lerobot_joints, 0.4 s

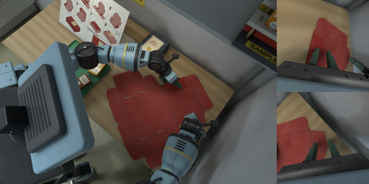R joints 137 23 -122 63 99 -49 45, 751 -204 26, 48 6 -87, -5 -99 -9, 36. L joints 116 8 -80 44 86 -53 39, 767 18 28, 45 -46 -77, -3 -87 50, 25. Torso joints 338. Base. Camera 379 -268 1003, 18 32 -93, 90 -43 3
{"right_j1.pos": 136.8, "right_j2.pos": 22.6, "right_j3.pos": -121.7, "right_j4.pos": 62.9, "right_j5.pos": 98.8, "right_j6.pos": -49.1, "right_j7.pos": 44.7, "right_grip.pos": 33, "left_j1.pos": 115.7, "left_j2.pos": 7.9, "left_j3.pos": -79.5, "left_j4.pos": 44.4, "left_j5.pos": 86.5, "left_j6.pos": -53.0, "left_j7.pos": 38.8, "left_grip.pos": 22, "t1.pos": 337.8, "forward.pos": 0.0, "left.pos": 0.0, "turn_left.pos": 0.0}

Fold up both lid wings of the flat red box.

{"right_j1.pos": 135.8, "right_j2.pos": 22.3, "right_j3.pos": -122.0, "right_j4.pos": 62.5, "right_j5.pos": 97.9, "right_j6.pos": -48.4, "right_j7.pos": 45.5, "right_grip.pos": 33, "left_j1.pos": 115.0, "left_j2.pos": 7.0, "left_j3.pos": -79.4, "left_j4.pos": 42.5, "left_j5.pos": 86.9, "left_j6.pos": -52.8, "left_j7.pos": 37.5, "left_grip.pos": 23, "t1.pos": 337.5, "forward.pos": 0.0, "left.pos": 0.0, "turn_left.pos": 0.0}
